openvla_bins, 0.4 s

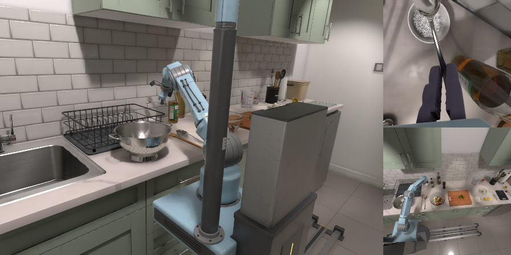R -179 -159 1523, -31 74 60, 16 -58 80, 7. Base. Camera 1351, 5 -96 -29

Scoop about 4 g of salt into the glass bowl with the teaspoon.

130 129 134 152 136 75 1 128 128 128
